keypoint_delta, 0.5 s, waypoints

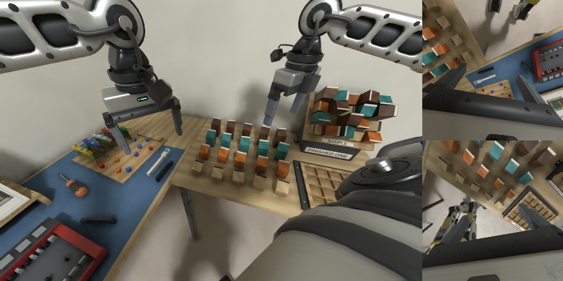R 202 203 351, 0 100 0, 84 0 55, 110. L -133 211 255, 0 100 0, -84 0 -55, 110. Base. Head -33 40. Camera 506, 0 65 76, 100 0 0

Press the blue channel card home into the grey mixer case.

R500500500501500499501500499 L500500500 B582489342
